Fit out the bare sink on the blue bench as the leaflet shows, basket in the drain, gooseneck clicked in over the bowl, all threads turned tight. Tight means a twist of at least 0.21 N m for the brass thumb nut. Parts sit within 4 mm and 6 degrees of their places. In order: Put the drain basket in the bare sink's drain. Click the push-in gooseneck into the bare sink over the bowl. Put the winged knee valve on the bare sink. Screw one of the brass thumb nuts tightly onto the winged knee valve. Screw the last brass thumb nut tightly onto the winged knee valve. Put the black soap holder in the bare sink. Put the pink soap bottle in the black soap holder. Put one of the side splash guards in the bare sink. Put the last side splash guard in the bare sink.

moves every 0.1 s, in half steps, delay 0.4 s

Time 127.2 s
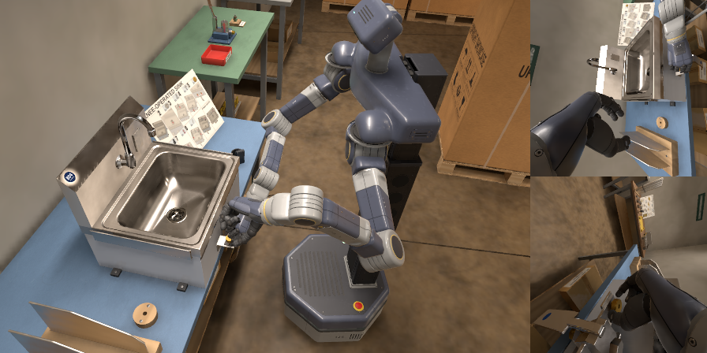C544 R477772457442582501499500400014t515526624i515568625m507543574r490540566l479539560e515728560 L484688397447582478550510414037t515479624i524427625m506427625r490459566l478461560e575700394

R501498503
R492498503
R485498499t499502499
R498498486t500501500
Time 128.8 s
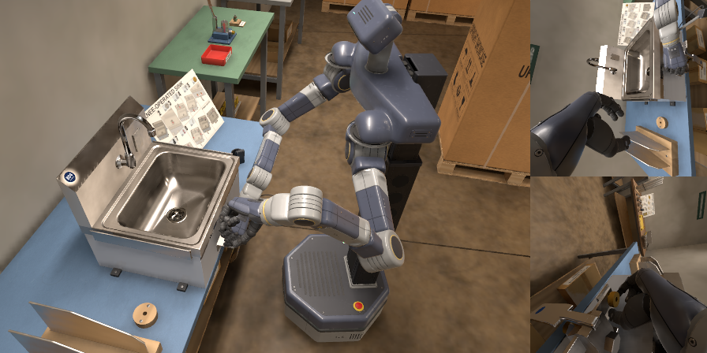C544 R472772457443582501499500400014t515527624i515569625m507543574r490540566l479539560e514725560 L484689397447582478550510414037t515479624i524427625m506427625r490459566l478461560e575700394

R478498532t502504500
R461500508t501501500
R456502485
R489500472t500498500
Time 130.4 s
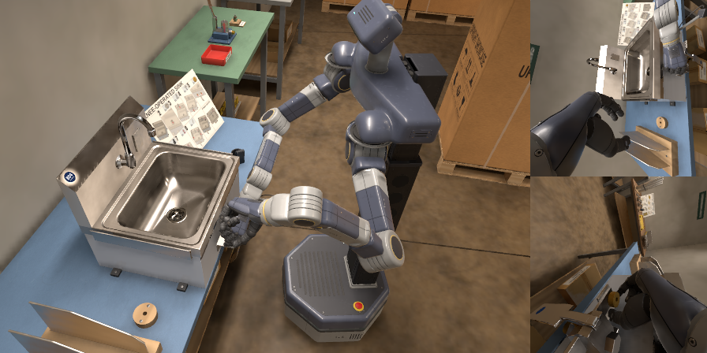C544 R472773457443582501499500400013t515527624i515568626m507543574r490540566l479539560e514726560 L484689396447582478550510414037t515479624i524427625m506427625r490459566l478461560e575700394

R475498532t501503500e490494524
R461500508
R458502486
R489502472t500498500
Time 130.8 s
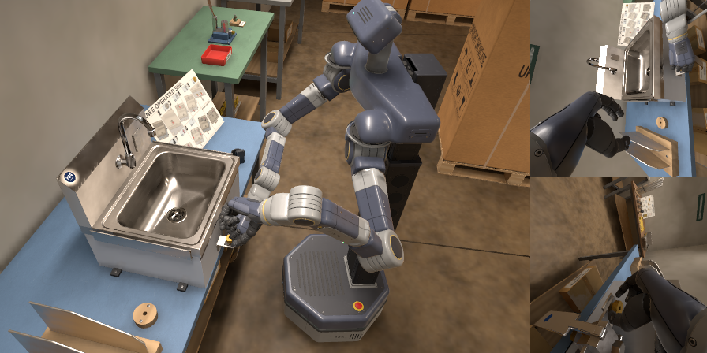C544 R479772458442582501499500400016t515524624i515568626m507543574r490540566l479539560e516728560 L484689397447582478550510414037t515479624i524427625m506427625r490459566l478461560e575700394

R527498473
R544496497
R547496518
R516496532t503508499
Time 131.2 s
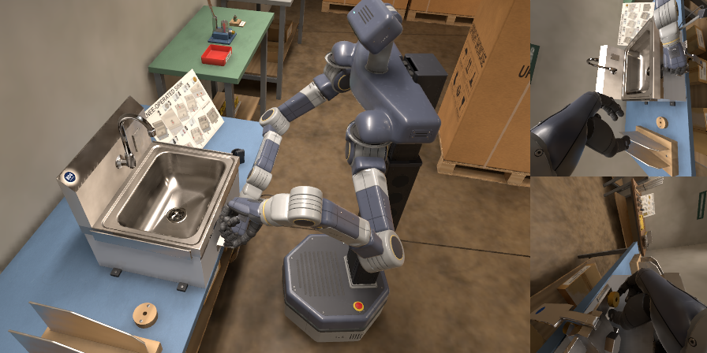C544 R472773457443582501499500400014t515527624i515568626m507543574r490540566l479539560e513725560 L483689396447582478550510414037t515479624i524427625m506427625r490459566l478461560e575700394

R475498532t501504500
R461502508t500501500
R458502486
R488500474t500497500
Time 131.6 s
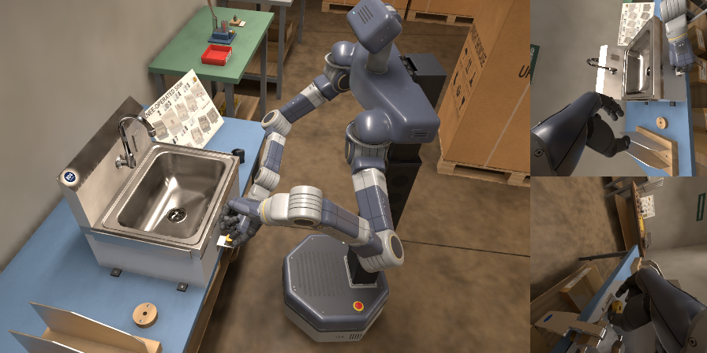C544 R479772458442582501499500400016t515524624i515568626m507543574r490540566l479539560e515727560 L484689397447582478550510414037t515479624i524427625m506427625r490459566l478461560e575700394

R527498473t500499500
R540496495
R540496515e504510520
R514496518t504508499
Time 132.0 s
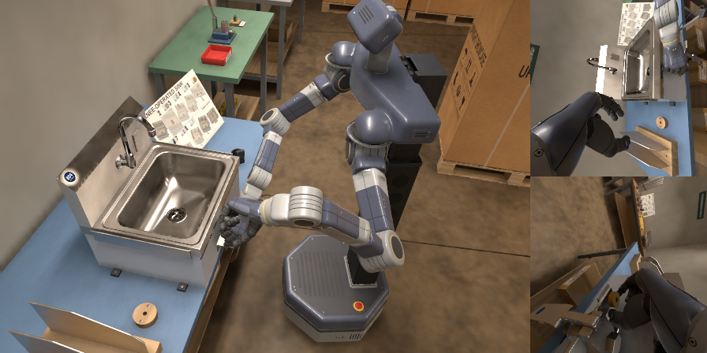C544 R472773457443582501498500400014t515527624i515568626m507543574r490540566l479539560e514726560 L484689396447582478550510414037t515479624i524427625m506427625r490459566l478461560e575700394

R484498510
R483500503t501501500
Rt499500500
hold
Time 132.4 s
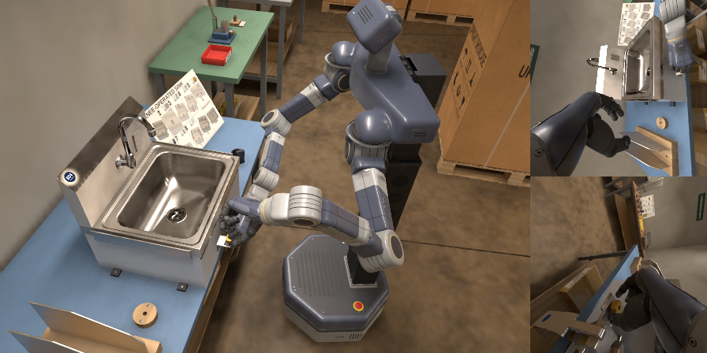C544 R478773457443582501499500400016t514524624i515568626m507543574r490540566l479539560e515727560 L484689397447582478550510414037t515479624i524427625m506427625r490459566l478461560e575700394

R502498501
hold
R490498502t499501500
R485498499
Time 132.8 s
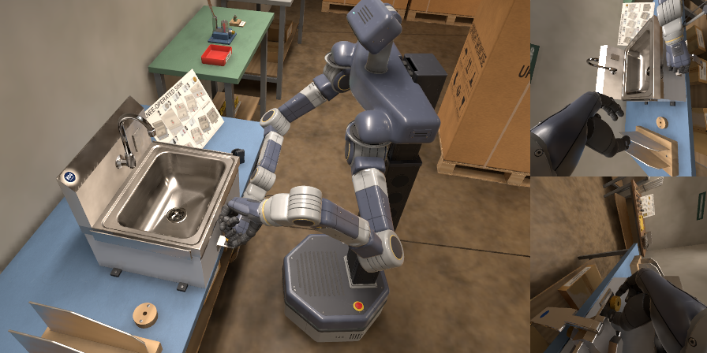C544 R475773457443582501499500400015t516525624i515568626m507543574r490540566l479539560e514726560 L484689397447582478550510414037t515479624i524427625m506427625r490459566l478461560e575700394

R498498486
R518498477
R533498496t501503500
R540498519t503508499
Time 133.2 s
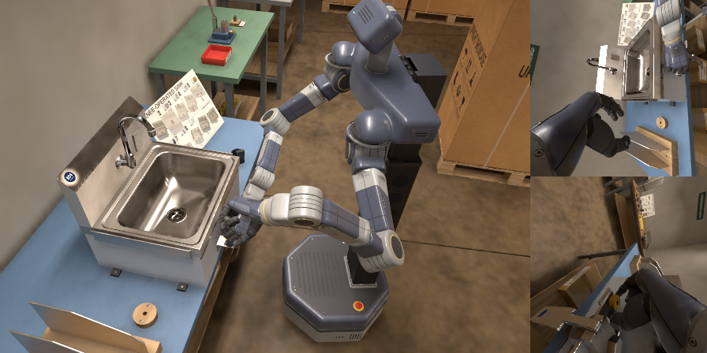C544 R474773457442582501498500400014t515526624i515568626m507543574r490540566l479539560e514726560 L484689397447582478550510414037t515479624i524427625m506427625r490459566l478461560e575700394

R514496531t504509499
R478498532
R463500508t501500500
R460502487t500498500
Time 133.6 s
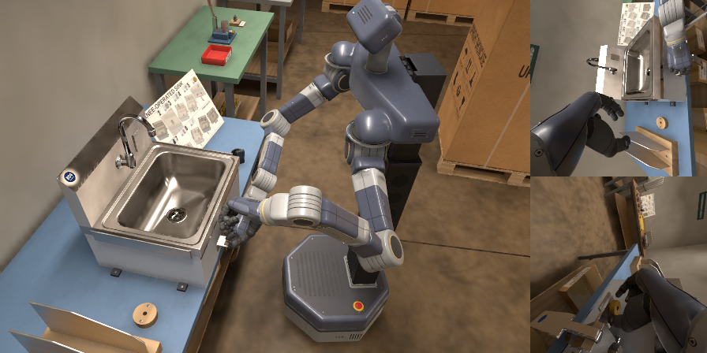C544 R477773456443582501499500400020t513520625i515568626m507543574r490540566l479539560e514726558 L483689397447582478550510414037t515479624i524427625m506427625r490459566l478461560e575700394

R491502473
R527498473
R542496496e505506498
R547496518e506512521
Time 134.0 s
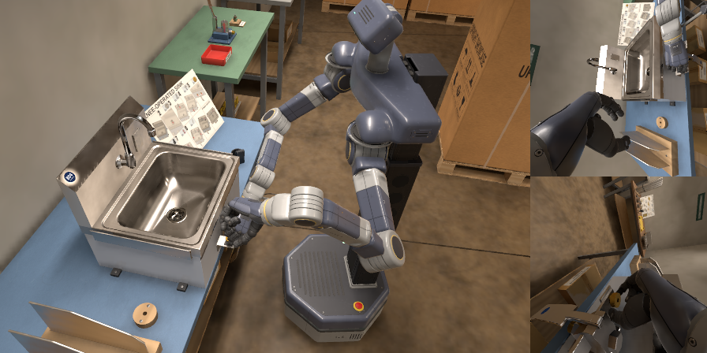C544 R473772459442582501499500400013t516528624i515570626m507543574r490540566l479539560e514727562 L484689396447582478550510414037t515479624i524427625m506427625r490459566l478461560e575700394

R516496532t503508499
R478500532t501504500
R461500508t500501500
R455502487t500498501
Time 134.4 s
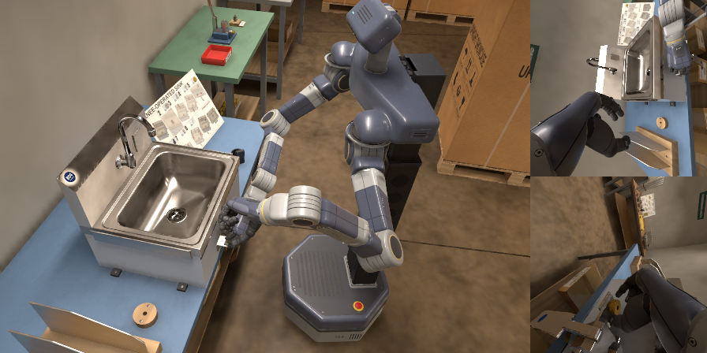C544 R477773456443582501499500400019t513521625i515568626m507543574r490540566l479539560e514726558 L483689397447582478550510414037t515479624i524427625m506427625r490459566l478461560e575700394

R488500474t500497500
R528498474
R544498497
R545496517t503505500
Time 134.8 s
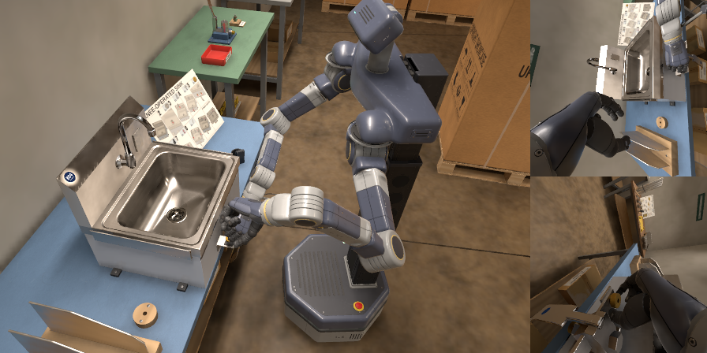C544 R473772459442582501499500400013t515528624i515570626m507543574r490540566l479539560e514726562 L484689396447582478550510414037t515479624i524427625m506427625r490459566l478461560e575700394

R514496531t504508500
R477498533t501504500
R461500508t500501500
R455502487t500498500
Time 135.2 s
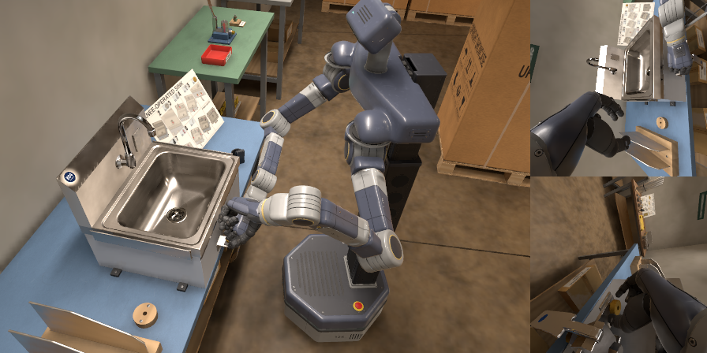C544 R478773456443582501499500400019t513521625i515568626m507543574r490540566l479539560e514726558 L483689397447582478550510414037t515479624i524427625m506427625r490459566l478461560e575700394

R489502472t500497500
R527498471
R544496497e505506498
R547496518t503505500
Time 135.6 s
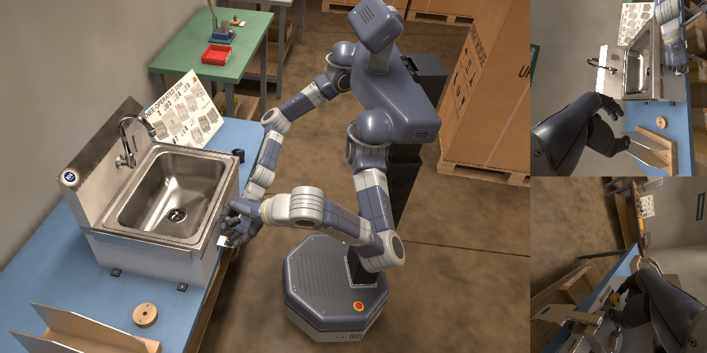C544 R473772459442582501499500400014t515528624i515570626m507543574r490540566l479539560e514727562 L484689396447582478550510414037t515479624i524427625m506427625r490459566l478461560e575700394

R516496528t504508499
R480498528
R479500507t500501500
R486502491
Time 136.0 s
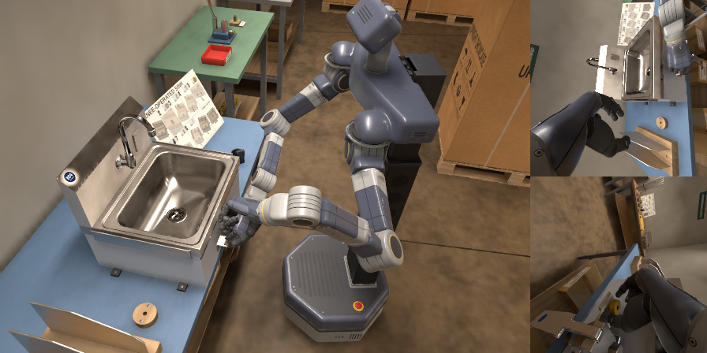C544 R477773456443582501499500400019t514521625i515568626m507543574r490540566l479539560e514726558 L483689397447582478550510414037t515479624i524427625m506427625r490459566l478461560e575700394

R495500491
R502498496
hold
hold
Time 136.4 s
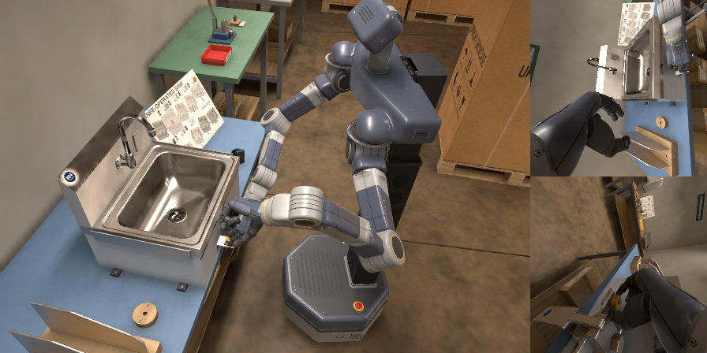C544 R476773458443582501499500400014t516527624i515570626m507543574r490540566l479539560e514727562 L484689396447582478550510414037t515479624i524427625m506427625r490459566l478461560e575700394

hold
Rt499500499
hold
R502500501t499501499
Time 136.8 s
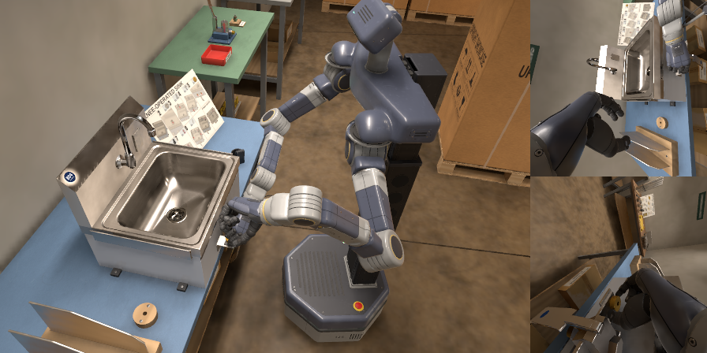C544 R476773457443582501498500400015t515525625i515568626m507543574r490540566l479539560e514726560 L484689397447582478550510414037t515479624i524427625m506427625r490459566l478461560e575700394

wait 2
R501498503500492500500t500502500
R499498502500486500500t500499500i500495500
R497496501500490500500
Ri500494500
Ri500494500
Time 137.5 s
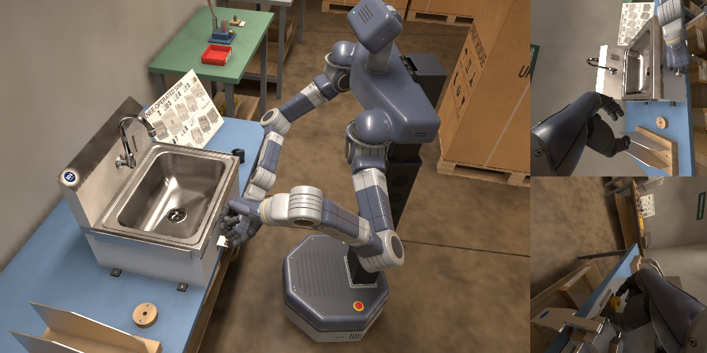C544 R476773457443582500499500400015t515525624i515568626m507543574r490540566l479539560e514726560 L484689397447582478550510414037t515479624i524427625m506427625r490459566l478461560e575700394

Rt501506499i501494498
R503498504t501516497i502485495m500500497r500501498l500500498
Rt502524493i504479491r500500497
Ri504478491m500500497l501500497
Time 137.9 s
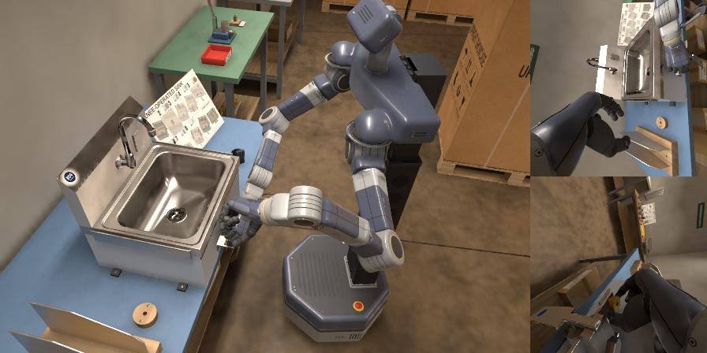C544 R475773457443582497505500400015t515523624i515563626m507543574r490540566l479539560e513725561 L484689396447582478550510414037t515479624i524427625m506427625r490459566l478461560e575700394

Rt503524492i505475489m500500497r500500497
R504498502500508500500t503526491i505473488m500500497r500500497l501500498
R504498500500518500500t504528490i506471486m500500497l500500498
R504498500500526500500m500500497r500500497l500500498
R504498500500532500500m500500497l500500498
